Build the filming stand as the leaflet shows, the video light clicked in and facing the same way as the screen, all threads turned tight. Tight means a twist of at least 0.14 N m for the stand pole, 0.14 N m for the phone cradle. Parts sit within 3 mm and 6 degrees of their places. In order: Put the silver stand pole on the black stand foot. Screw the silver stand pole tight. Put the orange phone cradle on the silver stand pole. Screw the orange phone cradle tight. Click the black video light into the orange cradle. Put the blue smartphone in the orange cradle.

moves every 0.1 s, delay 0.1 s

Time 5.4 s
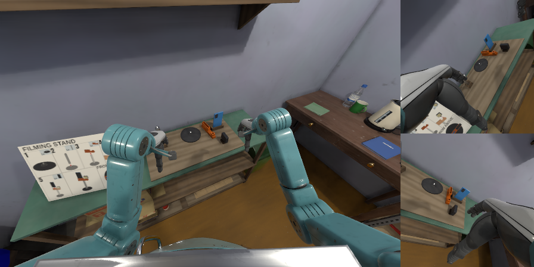C547 R544612349500600500497500600096t515488623i521606624m504606625e569602269 L461600320500600500503500400096t515512623i521394624m504394625e441608257

hold
B502499503
B506495512
B511489524
B517484536
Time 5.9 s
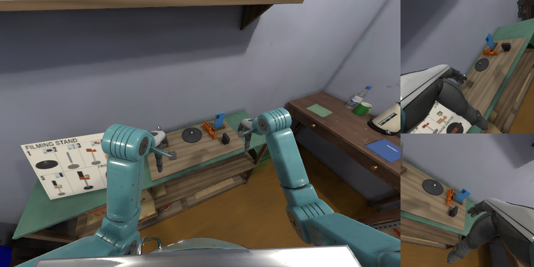C547 R544611349500600500497500600096t515488623i521606624m504606625e570602270 L461600320500600500503500400096t515512623i521394624m504394625e441608257

B523480546
B528476555
B532473563
B535471569
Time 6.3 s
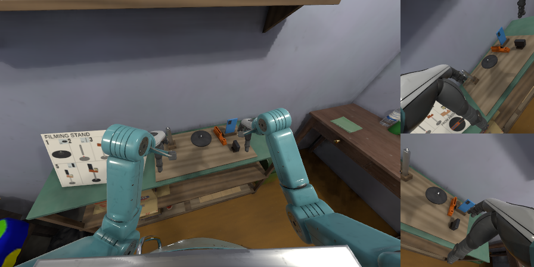C547 R544611349500600500497500600096t515488623i521606624m504606625e569602269 L461600320500600500503500400096t515512623i521394624m504394625e441608257

B538469573
B539468575
B539469575
B538470574
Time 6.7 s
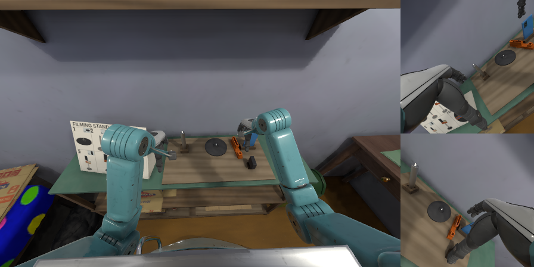C547 R544612349500600500497500600096t515488623i521606624m504606625e569602269 L461600320500600500503500400096t515512623i521394624m504394625e440608257

B536471571
B533472566
B529475558
B525479550
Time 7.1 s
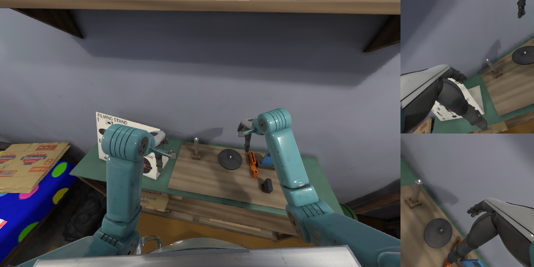C547 R544612349500600500497500600096t515488623i521606624m504606625e569602269 L461600320500600500503500400096t515512623i521394624m504394625e440608256

B520483540
B514487530
B508492518
hold
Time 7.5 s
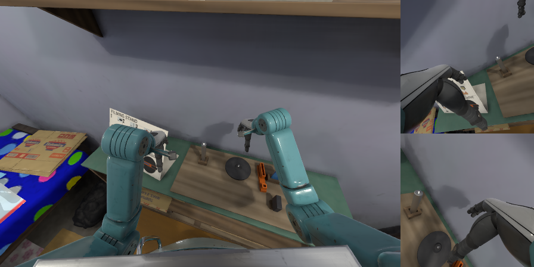C547 R544612349500600500497500600096t515488623i521606624m504606625e569602269 L461600320500600500503500400096t515512623i521394624m504394625e441608256

hold
hold
hold
hold
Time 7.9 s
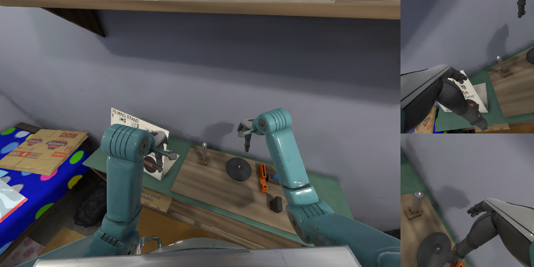C547 R544612349500600500497500600096t515488623i521606624m504606625e569602269 L461600320500600500503500400096t515512623i521394624m504394625e441608257

R500501500 L500501500
R500505500e500505500 L500505500e502505499
R500513500e500514501 L500513500e505513499
R500522500e499521500 L500521500e505521498
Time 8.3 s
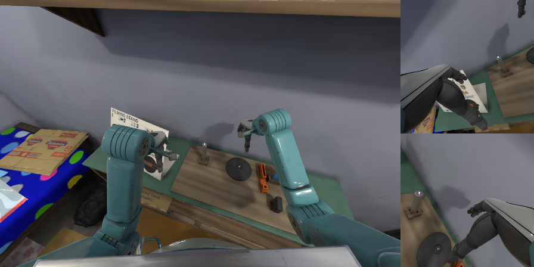C547 R544612349500600500497500600096t515488623i521606624m504606625e569603269 L461600320500600500503500400096t515512623i521394624m504394625e442608256

R500527501e499524499 L500527500e504524496
R500526500e500524499 L500527500e504524496
R500524500e500523500 L500524500e504523498
R500521500e500522501 L500521500500500500500e504522500
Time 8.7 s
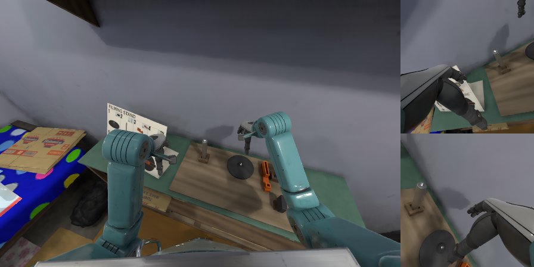C547 R544614347500600500497500600096t515488623i521606624m504606625e569604267 L461602318500600500503500400096t515512623i521394624m504394625e443609252

R500520500e500522502 L500520500e505521502
R500519500e500522503 L500519500e506522502
R500516500e500522504 L500516500e507521504
R500509500e499516505 L500510500e507515505
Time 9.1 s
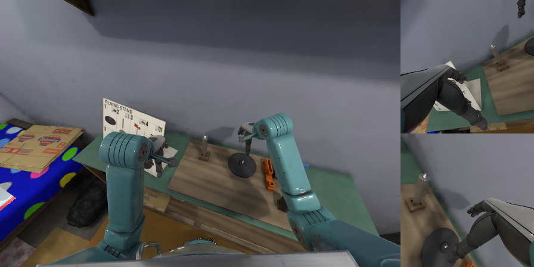C547 R544613345500600500497500600096t515488623i521606624m504606625e569604265 L461601316500600500503500400096t515512623i521394624m504394625e446609251

Le505506503
hold
hold
hold
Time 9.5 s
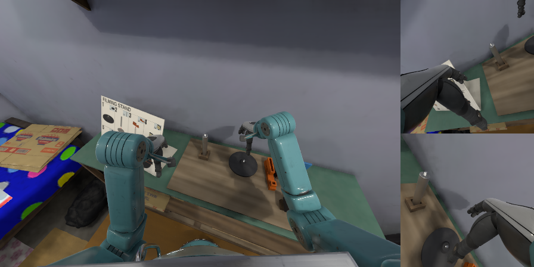C547 R544611344500600500497500600096t515488623i521606624m504606625e569604266 L461599315500600500503500400096t515512623i521394624m504394625e447608251

hold
R493497502500494500500t500505501i500495501m500494500 L495498501500501500500
R487494503500489500500t500511501i500489501m500489500 L494498501e501500501
R490495503500492500500t500511501i500488501m500488500
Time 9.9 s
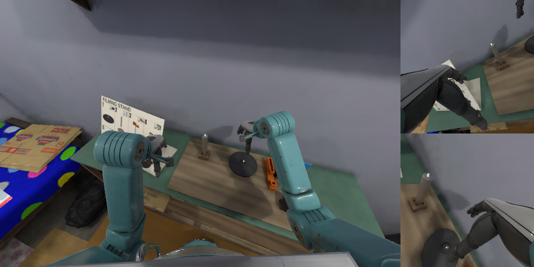C547 R542610345500600500489500599092t515493624i521600625m504601625e569603267 L459599316500600500502500400096t515512623i521394624m504394625e447608252

Rt500513500i500488500m500488500
Rt500512500i500489500m500488500
Rt500512500i500489500m500488500
Rt500513500i500489500m500488500
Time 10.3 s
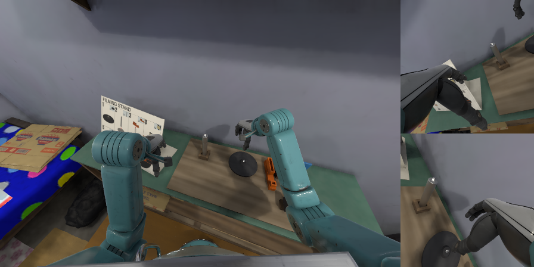C547 R541610345500600500487500599062t515508624i521585626m504586625e569602268 L459599316500600500502500400096t515512623i521394624m504394625e447608252

Rt500501500i500500499m500499500
Rt500511499i500494499m500497499
Rt500499500i500499500m500499500
Rt500503500i500495500m500495500
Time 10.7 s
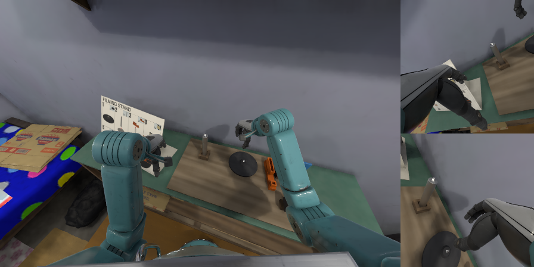C547 R541610345500600500487500599048t515517624i521579625m504581625e569603268 L459599316500600500502500400096t515512623i521394624m504394625e447608252

Rt500501500i500497500m500496500
Rt500506500i500497500m500499500
Rt501521496i500488498m500494499
R498500500500498500500t500501500i500499500m500498500
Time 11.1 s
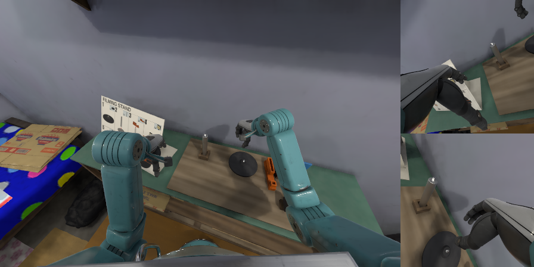C547 R541610345500600500487500599038t515522624i521574625m504577625e569603268 L459599316500600500502500400096t515512623i521394624m504394625e447608252

R493500502500494500500t501509498i500493499m500495499
R486499504500489500500t499490502i500505502m500501501
R478498506500483500500t500493501i500504501
R473498507500478500500
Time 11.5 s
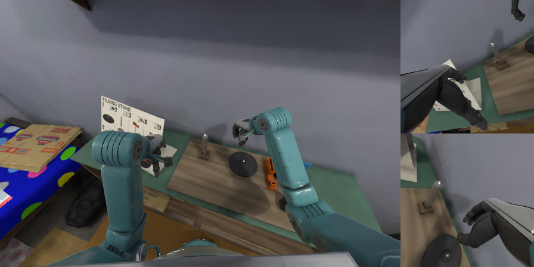C547 R535609347500600500471500596037t515522624i521573626m504575625e568601271 L459599316500600500502500400096t515512623i521394624m504394625e447608252

R471498508500476500500
R470497508500476501500e501487518
R470498508500476501500e504484520
R471498508500476500500
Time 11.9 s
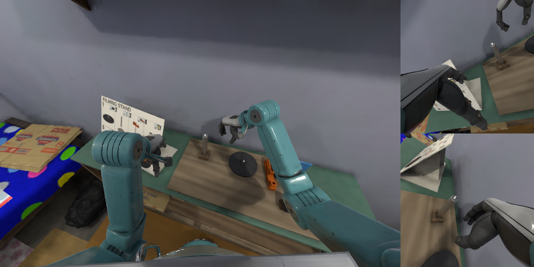C547 R522608350500600500440501580042t515519624i521576626m504575626e568596278 L459599316500600500502500400096t515512623i521394624m504394625e447608251

R471498508500476500500e495484520
R470498508500476501500e496481522
R471498508500476501500e496478522
R472499507500477501500e494477522
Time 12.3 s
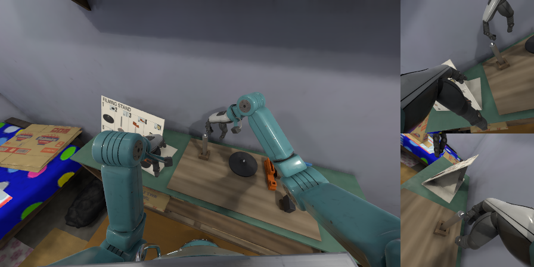C547 R510608354501600499416501554042t515518624i521575625m504575626e566587288 L459599316500600500502500400096t515512623i521394624m504394625e447608252

R474504506501479501500e489481517
R480510505500483501500 L500500500
R489515503500491500500
R496518501500497500500
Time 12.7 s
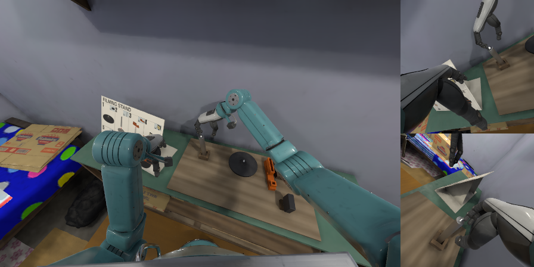C547 R501611356500600500405500532042t515518624i521575625m504575626e561582293 L460599316500600500502500400096t515512623i521394624m504394625e447608251

R501518500
R501515500
R500507500
R500504500
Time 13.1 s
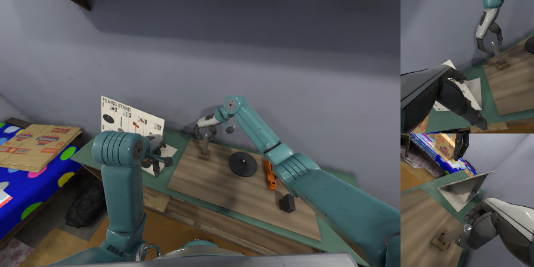C547 R501617356500600499405500532042t515518624i521576625m504575626e561583292 L459599316500600500502500400096t515512623i521394624m504394625e447608251

hold
hold
hold
hold
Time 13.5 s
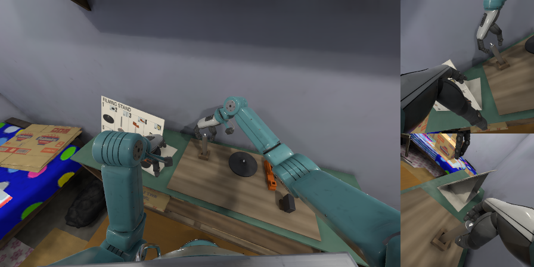C547 R502617356500600500405500532042t515518624i521576625m504575626e561584292 L460599316500600500502500400096t515512623i521394624m504394625e447608251

hold
hold
hold
hold
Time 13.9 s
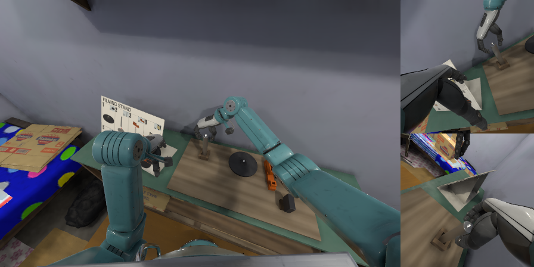C547 R502617356500600500405500532042t515518624i521576625m504575626e561584292 L460599316500600500502500400096t515512623i521394624m504394625e447608251

hold
hold
hold
hold
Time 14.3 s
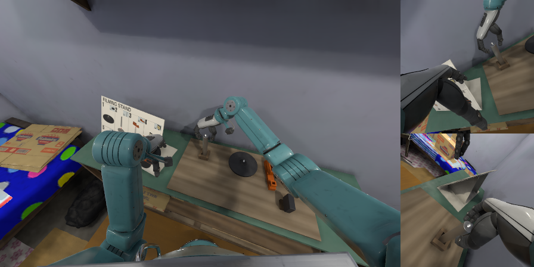C547 R502617356500600500405500532042t515518624i521576625m504575626e561584292 L460599316500600500502500400096t515512623i521394624m504394625e447608251

hold
hold
hold
hold
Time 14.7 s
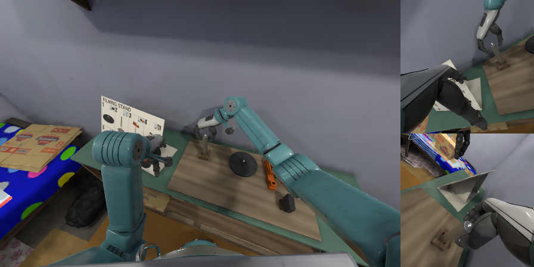C547 R502617356500600500405500532042t515518624i521576625m504575626e561584292 L460599316500600500502500400096t515512623i521394624m504394625e447608251

hold
Rt500502500i500499500m500498500
Rt500506500i500495500m500494500
Ri500495500
Rt500505500i500495500m500494500
Rt500504500i500495500m500494500
Rt500504500i500495500m500494500
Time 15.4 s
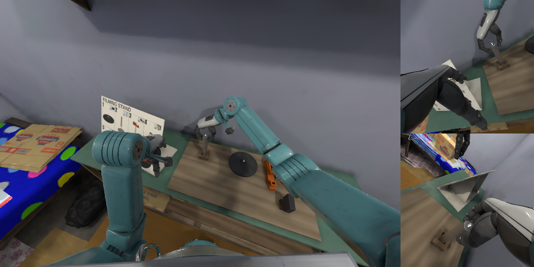C547 R502617356500600500405500532030t515524624i521570625m504569626e561584292 L460599316500600500502500400096t515512623i521394624m504394625e447608251

Rt500504500i500495500m500494500
Rt500504500i500495500m500494500
Rt500504500i500494500m500494500
Rt500501499i500499499m500499499
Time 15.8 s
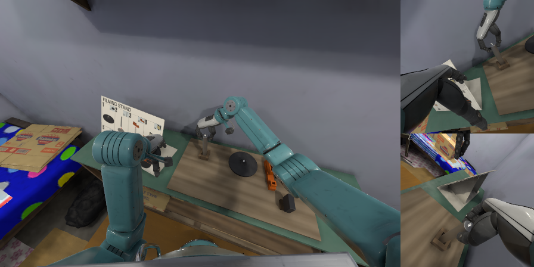C547 R502617356500600500405500532021t516527625i521565626m504562626e561584292 L460599316500600500502500400096t515512623i521394624m504394625e447608251

Rt500506499i500497499m500499499
Rt500511497i500496498m500498498
Rt501512497i500494498
R500494500i500493498m500495498
R500486500
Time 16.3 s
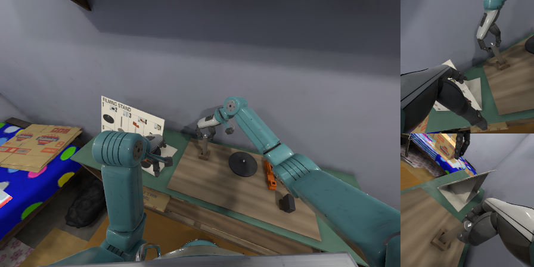C547 R502617356500600500405500532019t516529624i521564625m504562625e561583292 L460599316500600500502500400096t515512623i521394624m504394625e447608251

R500476500
R502468499
R517466495500497500500e517489506
R538469491500492500500e533489502
